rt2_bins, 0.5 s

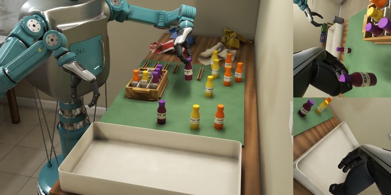R 463 -327 1001, 9 -24 -97, 94 35 0, 42, tips 15 18 124, 21 75 126, 4 75 126. L 524 250 991, 51 -3 -86, 6 100 0, 18, tips 15 -29 125, 21 -62 126, 4 -63 125. Base. Camera 1270 -1045 1560, -53 71 -46, 80 60 0

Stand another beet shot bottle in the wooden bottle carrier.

0 128 128 128 128 128 128 143 128 128 128 128 128 128 128 128 128 43 154 155 127 128 80 247 128 128 128 128 128 128 128 128 128 128 128 128
